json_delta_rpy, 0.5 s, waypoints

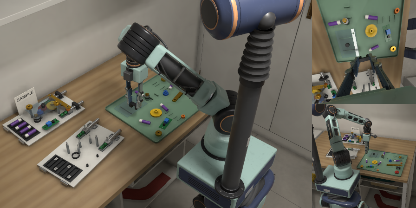R 477 -29 106, 0 6 -100, -99 -12 -1, 35. Base. Camera -357 794 1068, 50 -58 -64, -75 -66 0

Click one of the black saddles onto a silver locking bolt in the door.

{"arm": {"position": {"x": -18.7, "y": 133.3, "z": -14.9}, "rotation": {"roll": 0.4, "pitch": 0.3, "yaw": 0.1}, "grip": 0.19}, "base": {"forward": -0.2, "left": 0.0, "turn_left": 0.0}}
